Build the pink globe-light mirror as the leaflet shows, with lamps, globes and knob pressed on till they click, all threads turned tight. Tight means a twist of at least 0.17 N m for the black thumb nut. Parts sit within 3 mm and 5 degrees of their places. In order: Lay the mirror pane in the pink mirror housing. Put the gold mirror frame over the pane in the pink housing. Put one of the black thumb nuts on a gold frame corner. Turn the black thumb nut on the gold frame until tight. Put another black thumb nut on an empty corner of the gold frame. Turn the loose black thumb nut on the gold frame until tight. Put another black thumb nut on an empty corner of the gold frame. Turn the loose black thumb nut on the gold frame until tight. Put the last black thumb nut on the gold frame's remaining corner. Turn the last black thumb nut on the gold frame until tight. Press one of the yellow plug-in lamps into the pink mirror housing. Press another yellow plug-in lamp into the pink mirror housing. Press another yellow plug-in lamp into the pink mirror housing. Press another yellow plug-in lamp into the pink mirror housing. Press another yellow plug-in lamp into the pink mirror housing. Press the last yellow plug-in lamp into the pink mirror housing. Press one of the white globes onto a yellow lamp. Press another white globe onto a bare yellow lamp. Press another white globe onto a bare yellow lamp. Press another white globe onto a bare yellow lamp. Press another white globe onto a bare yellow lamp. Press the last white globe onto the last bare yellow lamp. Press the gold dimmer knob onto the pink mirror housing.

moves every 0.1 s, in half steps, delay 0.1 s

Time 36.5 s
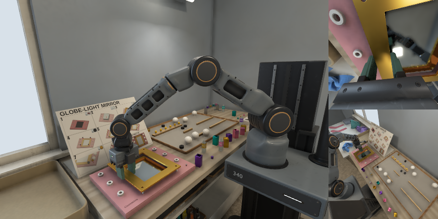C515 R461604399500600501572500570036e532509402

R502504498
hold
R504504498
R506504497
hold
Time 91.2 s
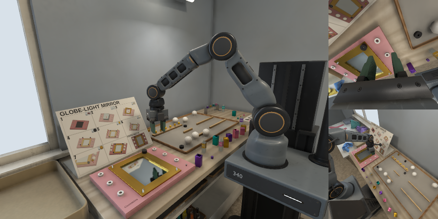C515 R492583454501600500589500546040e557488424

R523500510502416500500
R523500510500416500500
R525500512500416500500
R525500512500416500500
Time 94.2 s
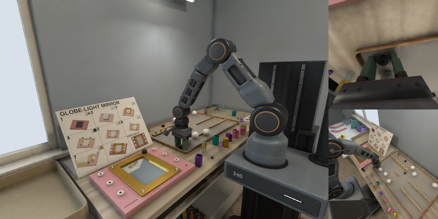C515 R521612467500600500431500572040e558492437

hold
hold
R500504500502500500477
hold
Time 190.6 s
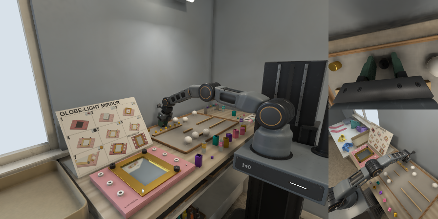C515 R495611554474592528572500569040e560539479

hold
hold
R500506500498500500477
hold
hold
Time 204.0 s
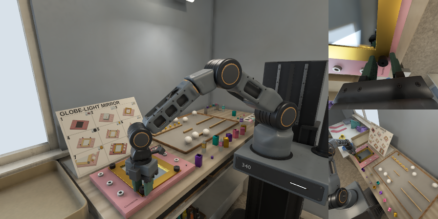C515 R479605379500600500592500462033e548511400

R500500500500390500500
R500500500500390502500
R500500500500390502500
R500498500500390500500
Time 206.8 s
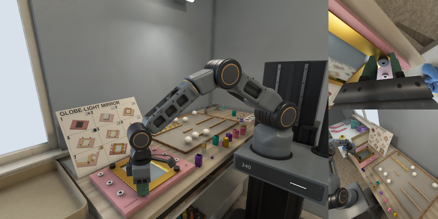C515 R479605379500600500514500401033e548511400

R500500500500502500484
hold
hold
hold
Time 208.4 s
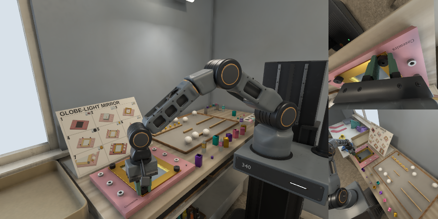C515 R479605379500600500402500478024e548511400

R500500500502610498500
R500500500500610498500
R500500500500610498500
R500500500500610498500
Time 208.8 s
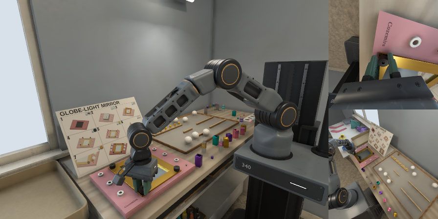C515 R479605379500600500416500554024e548511400

R500500500500610498500
R500500500500610498500
R500500500500610498500
R500500500500610500500
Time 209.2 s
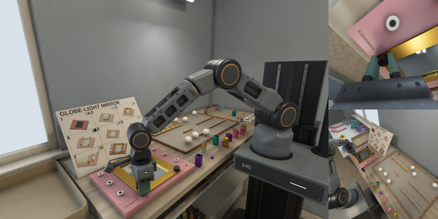C515 R479605379500600500469500595024e548511400

R500500500500612500500
R500500500500612500500
R500500500500610500500
R500500500500610498500
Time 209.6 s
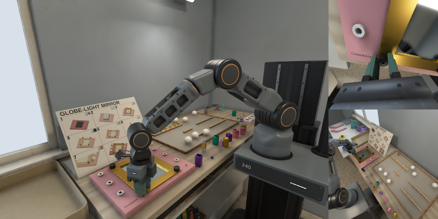C515 R479605379500600500546500589024e548511400

R500500500500610498500
R500500500500610500500
R500500500500610500500
R500500500500610498500
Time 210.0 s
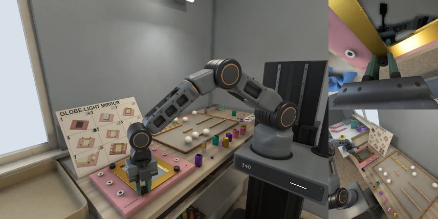C515 R479605379500600500598500520024e548511400

R500500500500610498500
R500500500502610498500
R500500500502610498500
R500500500500610498500
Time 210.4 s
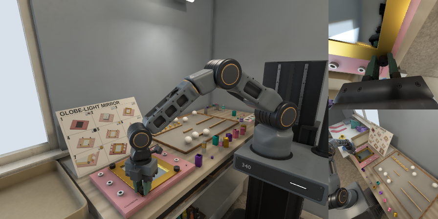C515 R479605379500600500588500453024e548511400

R500500500500604500500
R500500500500566500500
R500500500500526500500
hold
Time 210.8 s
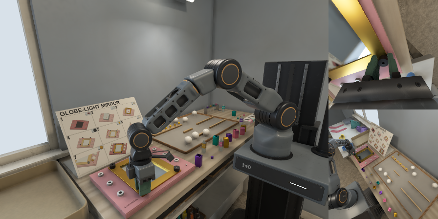C515 R479605379500600500548500412024e548511400

hold
R500500500500500500510
R500500500500500500509
hold
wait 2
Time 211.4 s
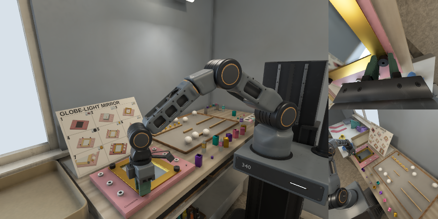C515 R479605379500600500547500412030e548511400

hold
R500500500500492500500
R500500500500456500500
R500500500500416500500
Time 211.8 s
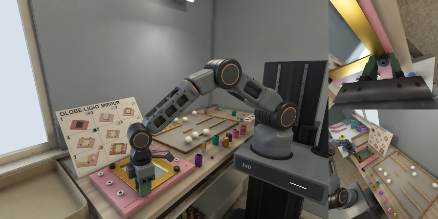C515 R479606379500600500552500414033e548511400

R500500500500394500500
R500500500500390500500
R500500500500390500500
R500500500500390500500
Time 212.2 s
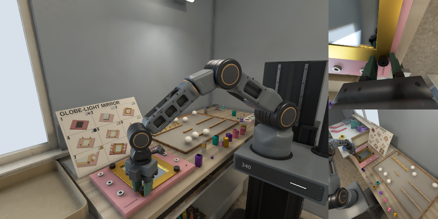C515 R479606379500600500596500472033e548511400

R500500500498390500500
R500500500498390500500
R500500500500390500500
R500500500500390502500
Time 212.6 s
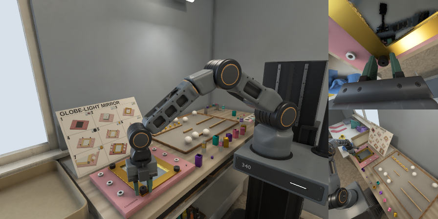C515 R479606379500600500588500548033e548511400

R500500500500390500500
R500498502500392500500
R500500500500390500500
R502500500498390500500
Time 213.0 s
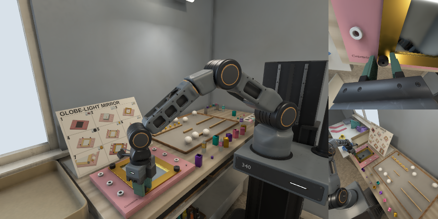C515 R479605379500600500528500596033e548511400

R500500500498390500500
R500500500500390502500
R500500500500390502500
R500500500500390500500
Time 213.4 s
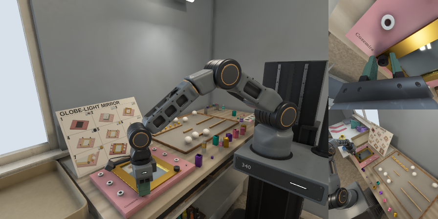C515 R479606379500600500451500587033e548511400

R500498500500390500500
R500500500500390500500
R500500500500390502500
R500500500500390502500
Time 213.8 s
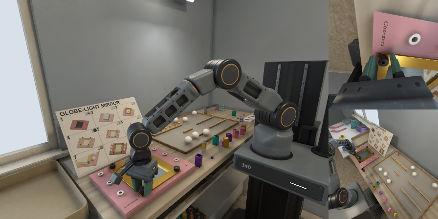C515 R479605379500600500404500527033e548511400

R500500500500390500500
R500500500500390500500
R500500500498390500500
R500500500498390500500
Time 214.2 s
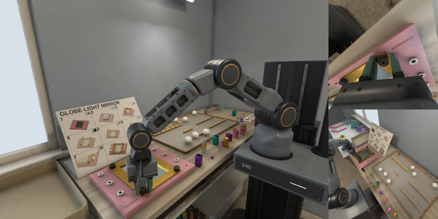C515 R479606379500600500413500450033e548511400

R500500500500390500500
R500500500500390502500
R500500500500390502500
R500500500500398500500
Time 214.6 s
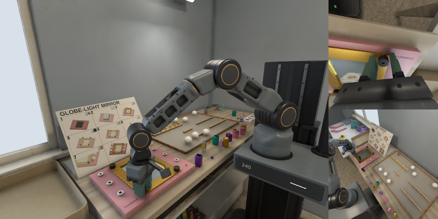C515 R479606379500600500474500403033e548511400

R500500500500434500500
hold
R500498500500496500500
hold
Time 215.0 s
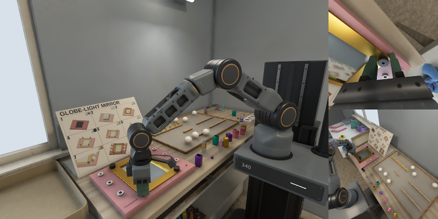C515 R479605379500600500513500401033e548511400

hold
R500502500500500500484
hold
R500500500
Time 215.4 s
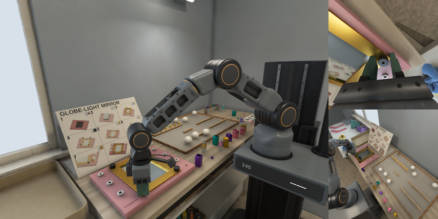C515 R479606379500600500513500401033e548511400

hold
hold
hold
R500500500500508500500
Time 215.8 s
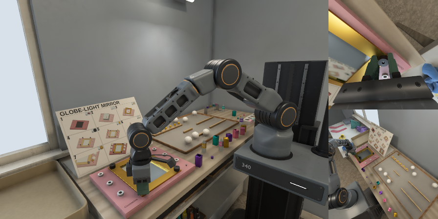C515 R479605379500600500513500401024e548511400

R500500500500544500500
R500500500500584500500
R500500500500606500500
R500500500500610500500
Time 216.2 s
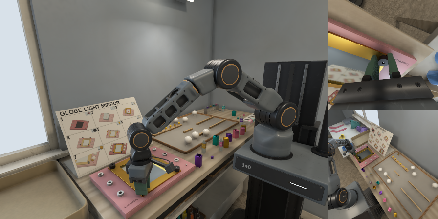C515 R479605379500600500474500404024e548511400

R500500500500610498500
R500500500500610498500
R500500500500610500500
R500500500500610500500
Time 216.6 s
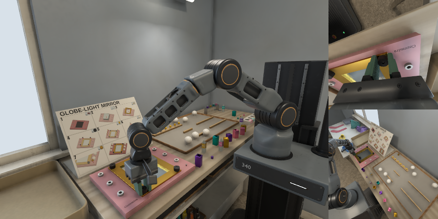C515 R479605379500600500409500460024e548511400

R500500500500610498500
R500500500500610498500
R500500500500610498500
R500500500500610498500
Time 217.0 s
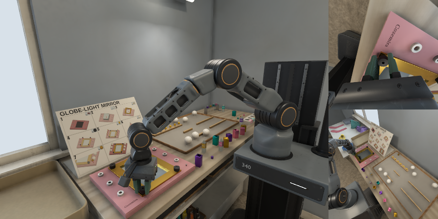C515 R479606379499600500407499536024e548511400

R500500500500610498500
R500500500500610498500
R500500500500610498500
R500500500500610498500
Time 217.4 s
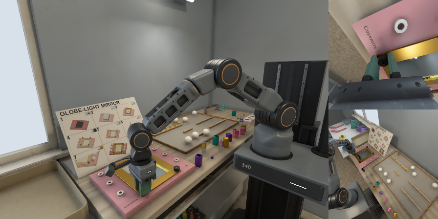C515 R479606379499600500451499587024e548511400

R500500500500610498500
R500500500498610498500
R500500500498610498500
R500500500500610500500
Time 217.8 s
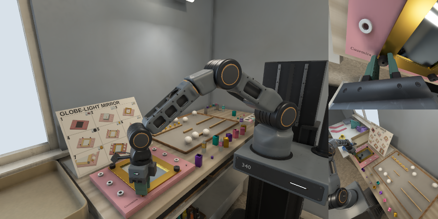C515 R479606379500600500537500593024e548511400

R500500500500610500500
R500500500500610500500
R500500500500610500500
R500500500500610498500
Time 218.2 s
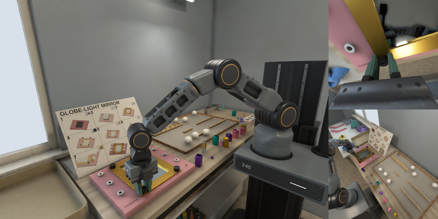C515 R479606379500600500592500539024e548511400

R500500500500610498500
R500500500500610498500
R500500500500610498500
R500500500500610498500
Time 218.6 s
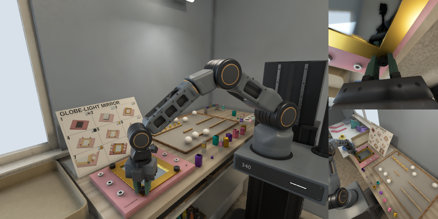C515 R479606379499600500593500463024e548511400

R500500500500610498500
R500500500500604498500
R500500500500568498500
hold
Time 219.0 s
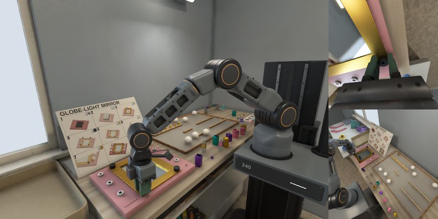C515 R479606379500600500549500413024e548511400

hold
hold
R500500500500500500510
R500500500500500500509
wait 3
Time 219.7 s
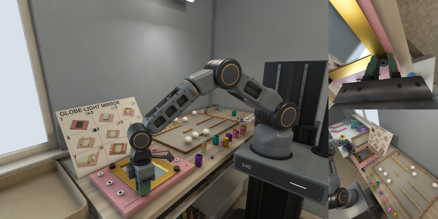C515 R479606379500600500547500412027e548511400

hold
R500500500500476500500
R500500500500434500500
R500500500500404500500
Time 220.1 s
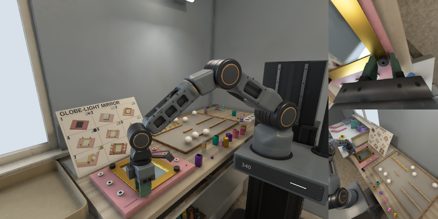C515 R479606379500600500557500418033e548511400

R500500500500392500500
R500500500500390500500
R500500500498390500500
R500500500498390500500
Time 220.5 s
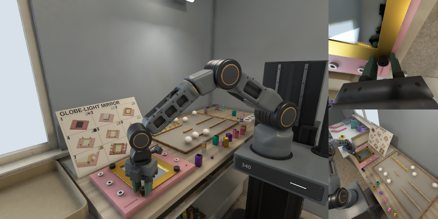C515 R479606379500600500598500481033e548511400

R500500500500390500500
R500500500500390502500
R500500500500390500500
R500500500500390500500
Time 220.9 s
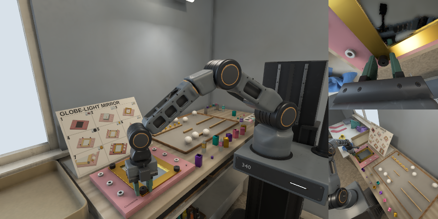C515 R479606378500600500583500556033e548511400

R500500500500390500500
R502500500498390500500
R500500500498390500500
R500500500500390502500
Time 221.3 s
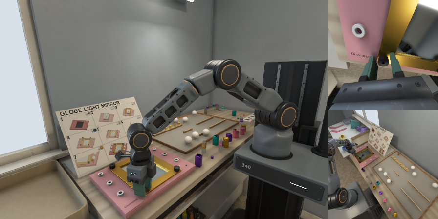C515 R479606378500600500518500598033e548512400

R500500500500390502500
R500498500500390500500
R500500500500390500500
R500500500500390500500
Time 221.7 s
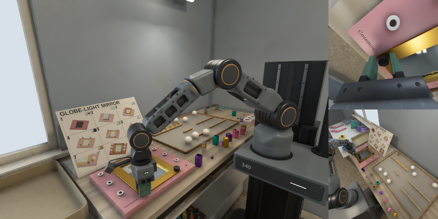C515 R479606378500600500443500582033e548512400

R500500500500390500500
R500500500500390502500
R500500500498390502500
R500500500498390500500
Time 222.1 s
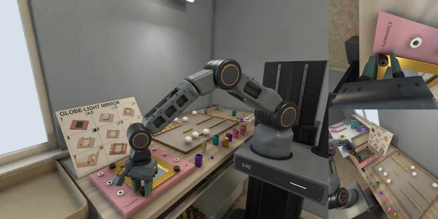C515 R479606378500600500401500517033e548511400

R500500502500390500500
R500500500500390500500
R500498500500390502500
R500500500500390502500
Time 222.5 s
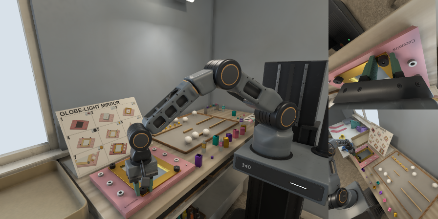C515 R479606379500600500413500450033e548512400

R500500500500390500500
R500500500500390500500
R500500500498390500500
R500500500498414500500
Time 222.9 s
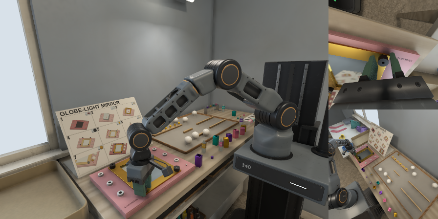C515 R479606379500600500474500403033e548512400

R500500500500456500500
hold
hold
hold
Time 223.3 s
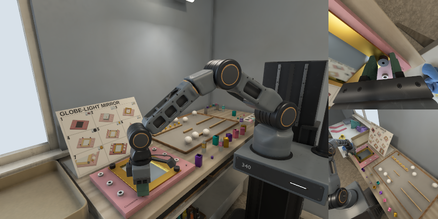C515 R479606379500600500513500401033e548512400

R500500500500500500484
hold
hold
hold
hold
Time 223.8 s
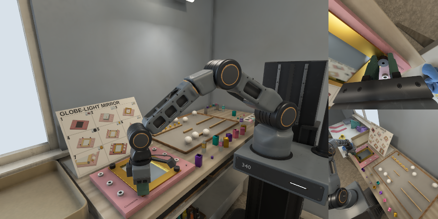C515 R479606379500600500513500401024e548512400

hold
R500500500500524500500
R500500500500566500500
R500500500500598500500
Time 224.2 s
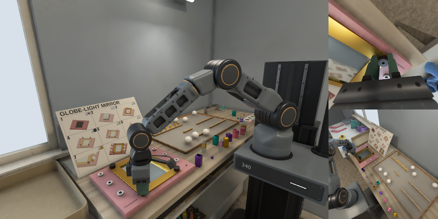C515 R479606379500600500501500400024e548512400

R500500500500608500500
R500500500500610500500
R500500500500610500500
R500500500500610500500
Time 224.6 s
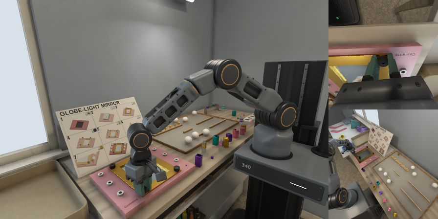C515 R479606378500600500431500427024e548511400

R500500500500610498500
R500500500500610498500
R500500500500610498500
R500500502500610498500
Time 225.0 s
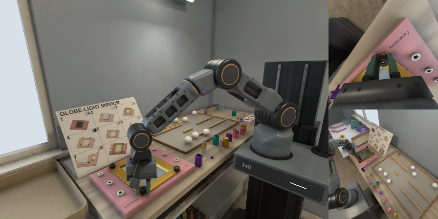C515 R479606378499600500400499498024e548511400

R500500502500610498500
R500500500500610498500
R500500500500610498500
R500500500500610498500
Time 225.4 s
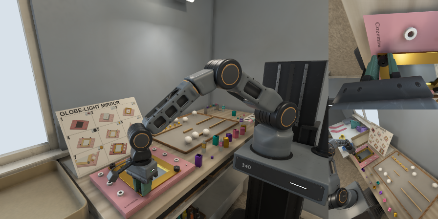C515 R479606378499600500428499569024e548511400

R502500500500610498500
R502500500500610498500
R502500500500610498500
R502500500498612498500
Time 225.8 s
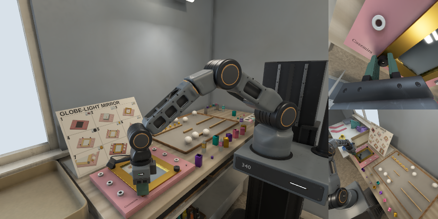C515 R479606379500600501508499600024e548512400

R502500500498612498500
R500500500500610498500
R500500500500610500500
R500500500500610500500
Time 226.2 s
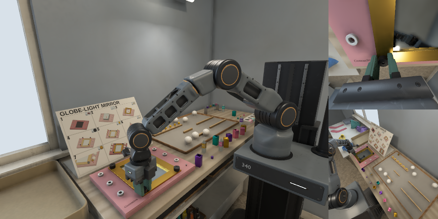C515 R479606379500600500577500564024e548512400

R500500500500610500500
R500500500500610498500
R500500500500610498500
R500500500500610498500
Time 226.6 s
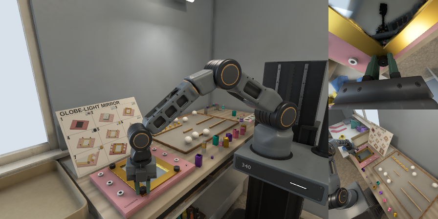C515 R479606379500600500600500491024e548511400

R500500500500610498500
R500500500500610498500
R500500500500610498500
R500500500500586498500
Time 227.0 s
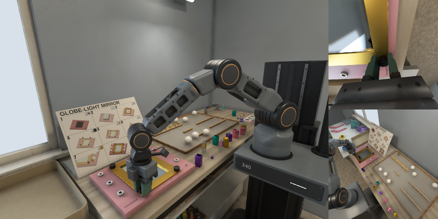C515 R479606379500600500564500423024e548511400

R500500500500544498500
R500500500500514500500
hold
hold
